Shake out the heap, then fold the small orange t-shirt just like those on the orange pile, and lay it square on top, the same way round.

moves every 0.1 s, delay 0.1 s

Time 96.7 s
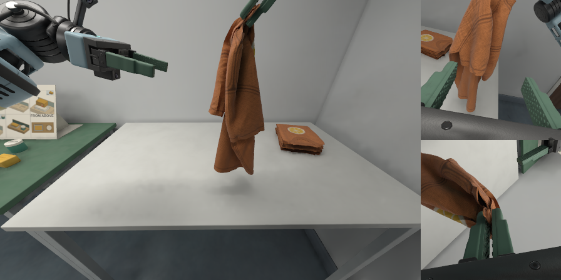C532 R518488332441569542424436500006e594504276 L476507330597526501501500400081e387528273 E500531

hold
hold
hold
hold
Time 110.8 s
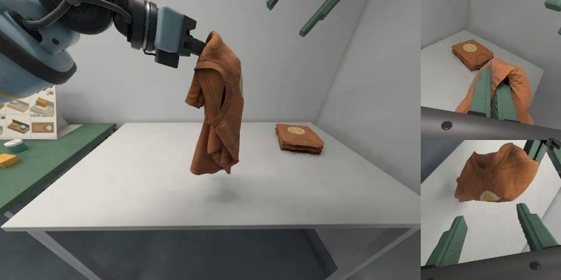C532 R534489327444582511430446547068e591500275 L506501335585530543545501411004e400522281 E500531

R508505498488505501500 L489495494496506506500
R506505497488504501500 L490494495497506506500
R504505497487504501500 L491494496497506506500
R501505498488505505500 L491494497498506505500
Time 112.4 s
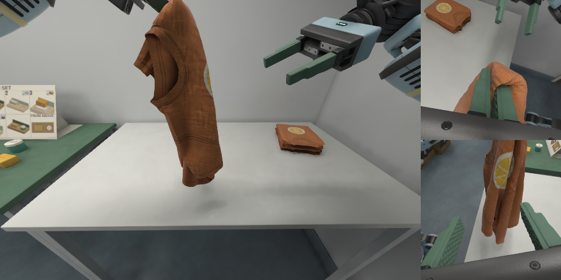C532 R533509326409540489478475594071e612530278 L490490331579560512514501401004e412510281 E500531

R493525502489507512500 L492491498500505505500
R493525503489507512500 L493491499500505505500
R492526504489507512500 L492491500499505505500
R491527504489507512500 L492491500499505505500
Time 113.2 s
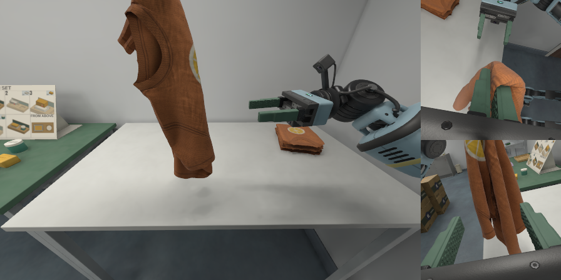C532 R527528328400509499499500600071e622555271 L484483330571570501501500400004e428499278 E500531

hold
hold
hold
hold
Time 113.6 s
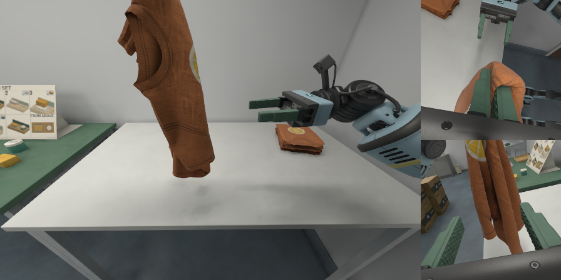C532 R527528328400509500500500600071e623555271 L484483330571570501501500400004e428498278 E500531

hold
hold
hold
hold
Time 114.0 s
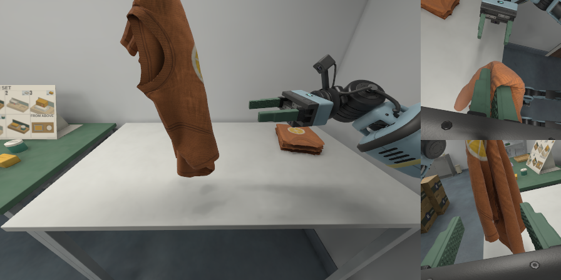C532 R527528328400509500500500600071e623555271 L484483330571570501501500400004e428498278 E500531

hold
hold
hold
hold
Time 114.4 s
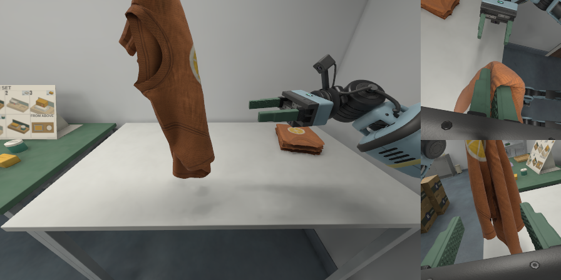C532 R527528328400509500500500600071e623555271 L484483330571570501501500400004e428498278 E500531

hold
hold
hold
hold
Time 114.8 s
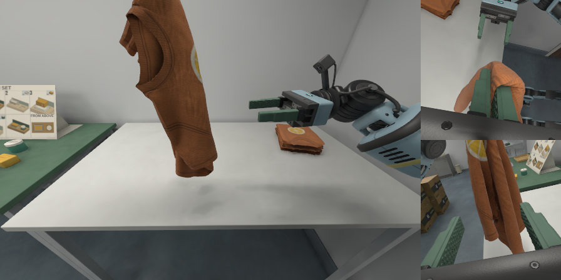C532 R527528328400509500500500600071e623555271 L484483330571570501501500400004e428498278 E500531

hold
hold
hold
hold
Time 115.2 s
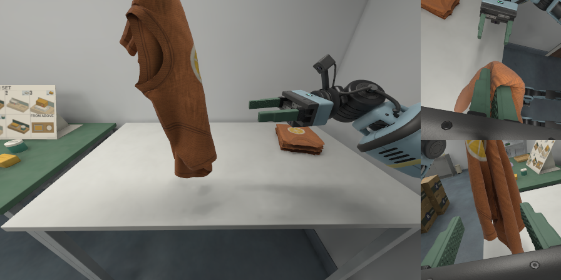C532 R527528328400509500500500600071e623555271 L484483330571570501501500400004e428498278 E500531

hold
hold
hold
hold
hold
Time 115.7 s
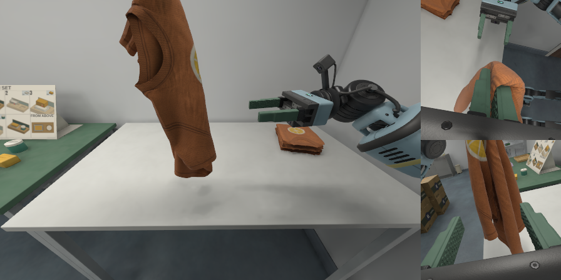C532 R527528328400509500500500600071e623555271 L484483330571570501501500400004e428498278 E500531

hold
hold
R500501500500501500500 L500500501500497500500
R499501500500503500500 L500501503500493500500
R498502500500504500500 L500502505500489500500
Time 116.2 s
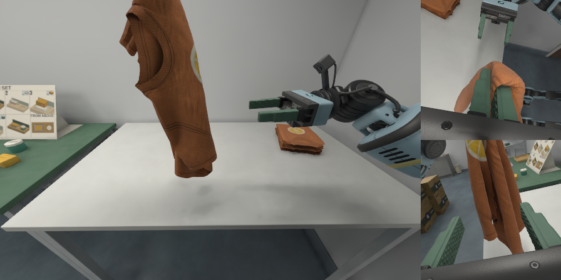C532 R527529328400509500500500600071e623555271 L484483330571570502503500400004e427499278 E500531

R497502499500505501497 L500502506500486500500
R497503499500506501497 L500501506500484500500
R498503499500506500500 L500501506500484500500
R497502499500506500500e507495493 L499501506500483500500
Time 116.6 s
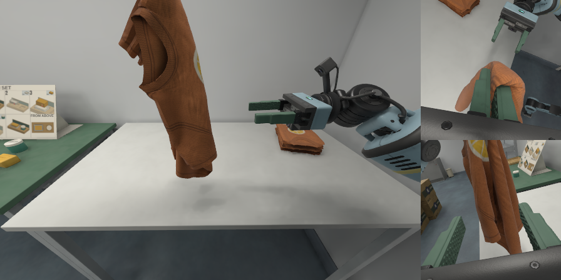C532 R526530328401508508508500600068e625555268 L484484333569570516523500403004e420500277 E500531

R497502500501506500500 L499502506500483500500
R497502500500506500500 L499501506500483500500
R497502499500506501500 L499502506500484500500
R498503499500506501500 L499502506500484500500e496499498
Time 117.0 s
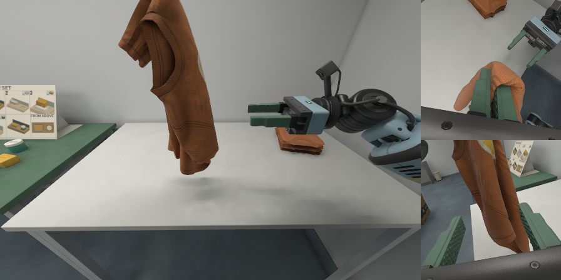C532 R524531327402508516517500599068e628553266 L484485335563570533546500411004e415500276 E500531

R498503499500506500500 L499502506500483500500e498501500
R498502499500506500500 L499501506500483500500e501502502
R498503499501506500500 L499502505500483500500e502501502
R497503499500506500500 L499503505500483501500e503499500
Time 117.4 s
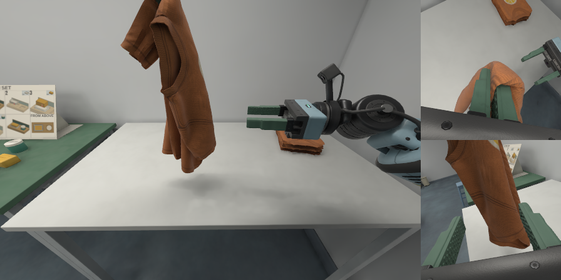C532 R523532327404507526526500597068e630552263 L484486338553570547567500425004e414500275 E500531

R497502499500506501497 L498502505500484501500e504498500
R498502499500505501500 L498501505500484500500e505497500
R498503500500505500500 L499502505500483500500e507497500
R497503500500506500500 L498502505500483500500e508496500
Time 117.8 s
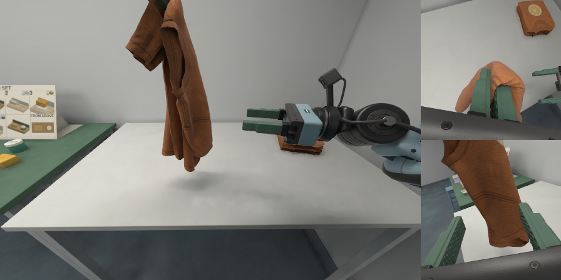C532 R522533327406506534534500594068e632549261 L483487340540571559583500444004e415500276 E500531

R497502499500506500500 L497502505500483501500
R498502499500506500500 L498501504500484501500
R497503498500506500500 L498501503500484500500
R495503498500505501500 L498502503500485500500
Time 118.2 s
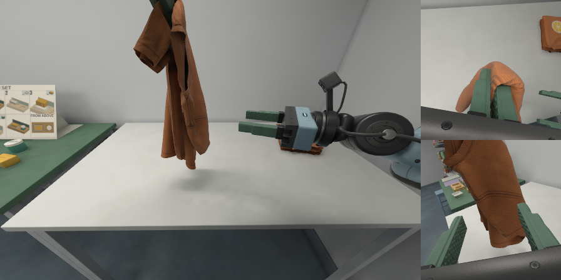C532 R521534326409506542542500591065e633542259 L482487342524571566594500466004e419497275 E500531

R496502499500504500500 L498502503501486500500
R498502498500504500500e494455492 L498502504500486500500
R500502498500505500500e491458492 L498501503500485500500
R500503500500506500497e490464494 L498501503500484501500
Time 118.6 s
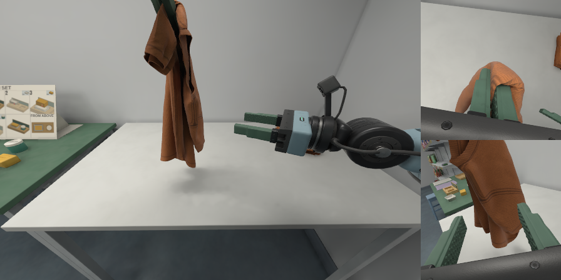C532 R519535325412505548548500588065e632526257 L481488344510571570599499487004e423495274 E500531

R500504501500507500500 L498501503500483501500
R499503501500507500500e490477498 L497502503500483500500
R499503500500506500500e493488500 L497503502500484500500
R498503499500506500500e495493501 L498502502501484500500
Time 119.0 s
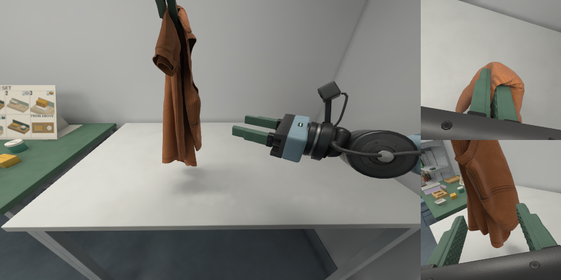C532 R519536326417504556556500583062e627513255 L480489345492571570599500511004e431492274 E500531

R498503499501506500500e495495502 L498501502500483500500
R498503499500506500500e495496503 L498501502500483500500
R498503499500506501500 L498502502500484501500
R498503499500506501500e495496504 L498502501500485501500
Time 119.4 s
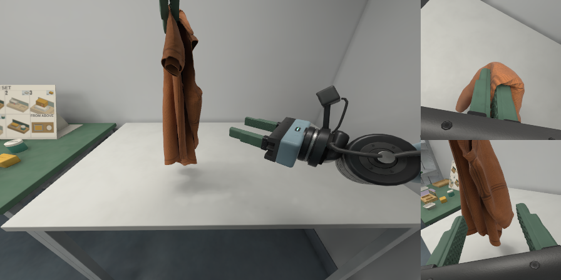C532 R519537325423504564564500577062e625510255 L479490346475571566594500535004e440491273 E500531

R498503499500505500500 L498502501500486500500
R499502499500504500500e497499503 L499501501501488500500
R499501499e499503503 L500500500501492500500
R500501499500502500500e500502502 L500500500500495500500
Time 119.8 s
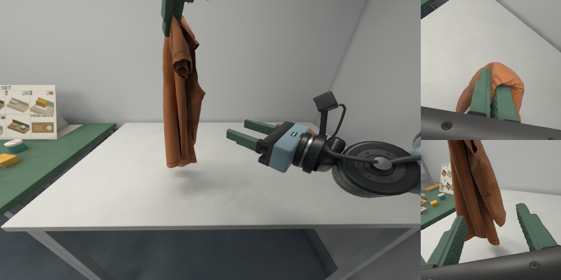C532 R518538325428503569569500572062e623509257 L479491347462571560584500554004e449491272 E500531

hold
hold
hold
hold
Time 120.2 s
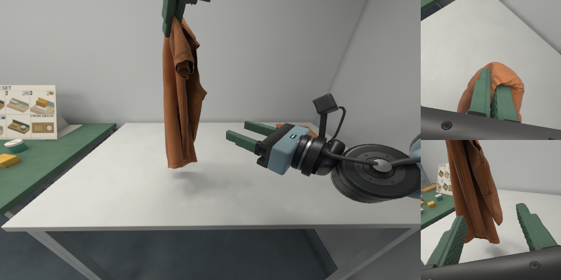C532 R518539325429504571571500571062e623509257 L479491347459571558582500557004e451492272 E500531

hold
hold
hold
hold
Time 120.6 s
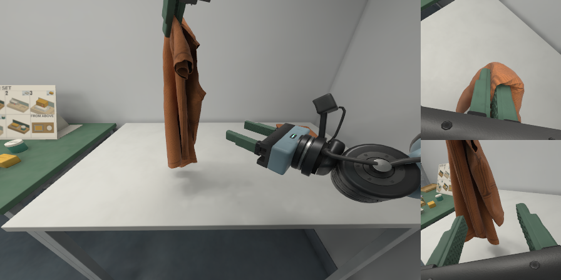C532 R518539325429504570571500571062e623509257 L479491347460571558582500557004e451492272 E500531

hold
hold
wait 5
R495502504500500500497
R490504507e493505512
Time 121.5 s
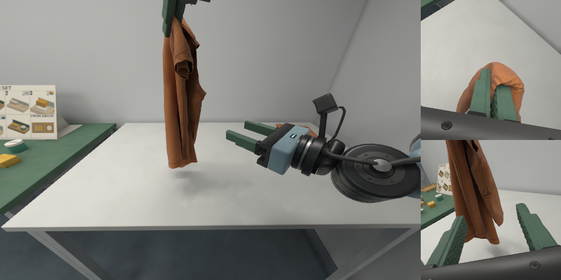C532 R518539325429503571571500571060e623509257 L479491347460571558582500557004e451492272 E500531

R484507511500500500496e490510519
R481509514500500500492e486512523
R480508516e485512523
R480508517500500500496e486514522
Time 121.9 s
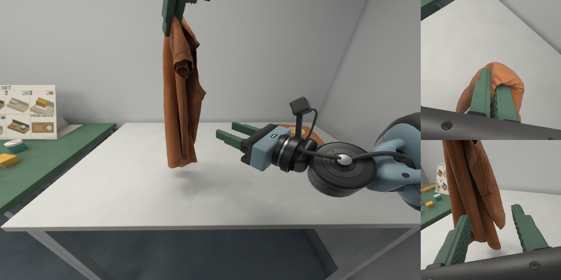C532 R510542330429504570571500571051e618512265 L479491347460571558582500557004e452492272 E500531

R480506517e485516521
R480506517e484515520
R481505517
R481503518500500501497
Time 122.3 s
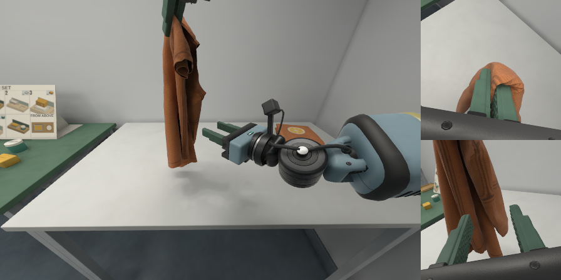C532 R502544338429504570570500571047e611519274 L479491347460571558582500557004e452492272 E500531

R480503518
R481503518
R483501516
R486501514
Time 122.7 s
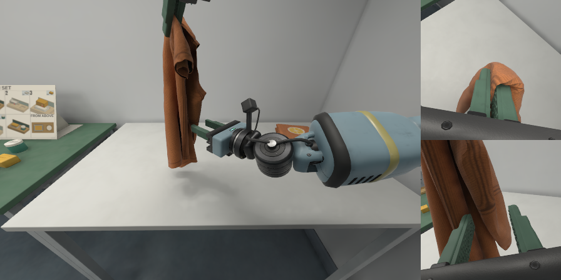C532 R493546346429503570570500571044e603521281 L479491347460571558582500557004e452492272 E500531

R490501510
R493501507
R496500504
hold
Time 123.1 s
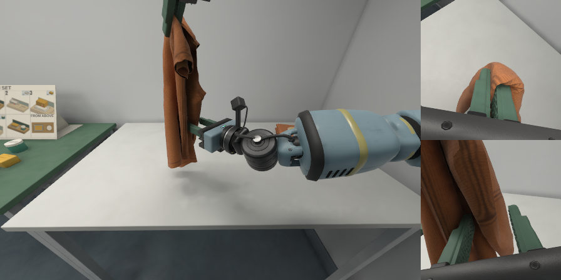C532 R489546350429503570570500571044e597522284 L479491347460571558582500557004e452492272 E500531

hold
hold
hold
hold
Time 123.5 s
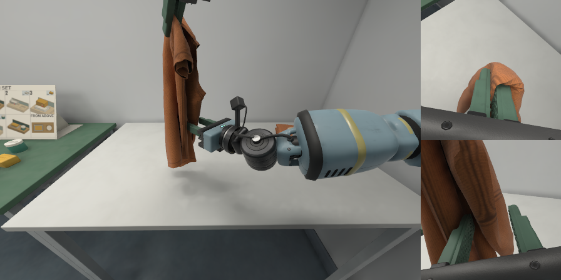C532 R489546350429503570570500571044e597522284 L479491347460571558582500557004e451492272 E500531

hold
R499500502500500500477
R498500503500500500460
R499500502500500500461
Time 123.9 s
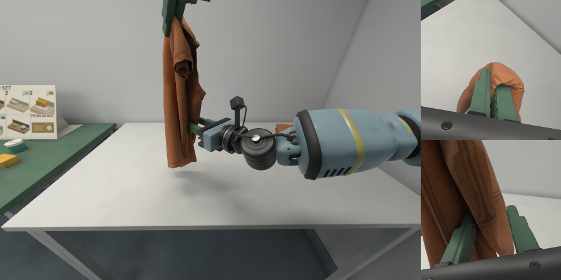C532 R489546351429503570571500571032e597522284 L479491347460571558582500557004e451492272 E500531

R500500501
hold
hold
hold
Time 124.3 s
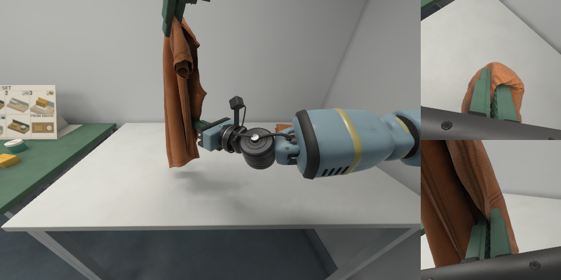C532 R489546351429503570571500571003e596523284 L479491347460571558582500557004e451492272 E500531

hold
hold
hold
R503498498499498498500 L499500500500503500500
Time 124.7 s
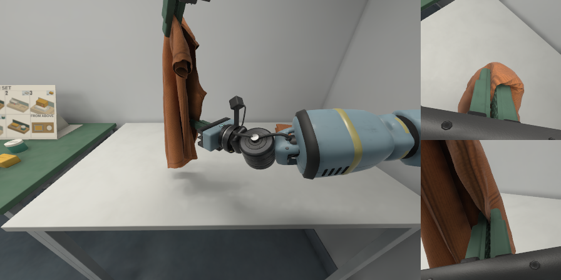C532 R489546351429503570571500571003e596523284 L479491347460571558582500557004e451492272 E500531

R508497496498497497500 L498500499500507500500
R513495495498496496500 L496499497500511500500
R515493494497495495500 L496499496500514500500
R517492494496494494500 L496500496500516500500
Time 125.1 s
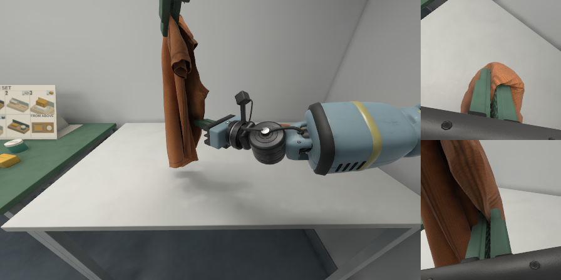C532 R493544349426508567567499574003e600520282 L478491346467570563589500546004e445491273 E500531

R516491494496494494500 L497500496500517500500
R516491494496494494500 L497500496499517500500
R516491493496494494500 L497500496499516500500
R516490494497494495500 L497500496500516499500
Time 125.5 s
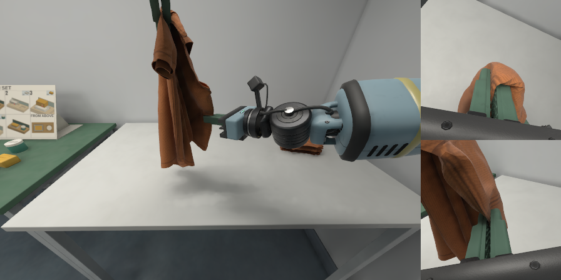C532 R500540346422519559560498580003e606512275 L476491344483571569597501523004e431492273 E500531

R515489494497494494500 L497499495500517499500
R514490494496494494500 L498499496500517500500
R513489493496495494500 L498500496500517500500
R514489493496494494500 L498501495500517500500
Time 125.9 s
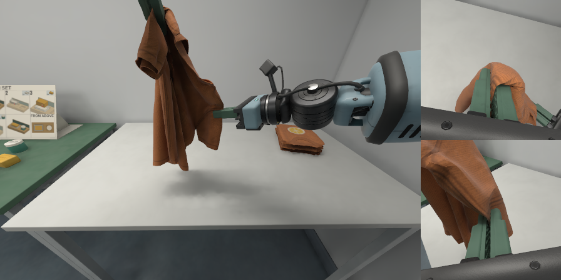C532 R506536344419529551553498585003e609505268 L475490342501571571600500499004e421494273 E500531

R512488493497494494500e505493490 L498500495500517500500
R512488494497494495500e507500494 L499500495499517500500
R512488495496494495500e506501495 L499500496499517500500
R511488494496494494500e505501497 L499500496500517499500e489515506
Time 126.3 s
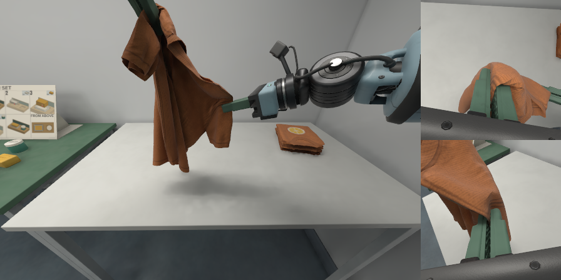C532 R512531341418538542545498589003e611501263 L474490340518571568596500474004e413498274 E500531

R510488493496494494500e503501498 L499500495500517499500e491515507
R510487494497494494500e502500498 L499500495500516500500
R510487494497494494500e501499499 L500500495500516501500
R509486494498494494500e499499500 L500500495499517501500
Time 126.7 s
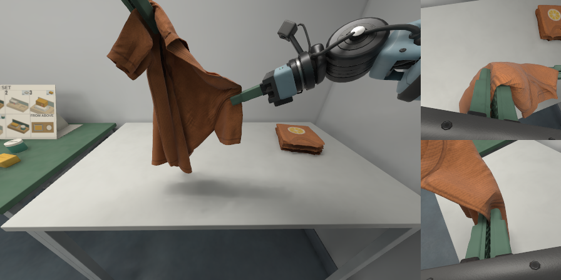C532 R517525338418547533537499593003e612501262 L474490338534571562587500451004e408504275 E500531

R508486494499494494500e499501502 L499500494499517501500
R508485494499494494500e498502503 L499502495499517501500
R508484494499494494500e497501504 L499501495499516502500
R508485494499494493500e495501506 L499501494499516502500
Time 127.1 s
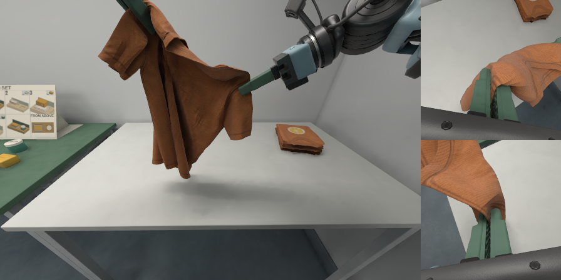C532 R520519335420555525528498596003e612501262 L474491336547572550572501431004e406506276 E500531

R508484494499494493500e494501506 L500501494499517502500
R507484495498494494500e492501507 L499502495498517501500
R507483495498494494500e490499508 L499501494498516501500
R507482494499494493500e489499508 L499501494499516502500
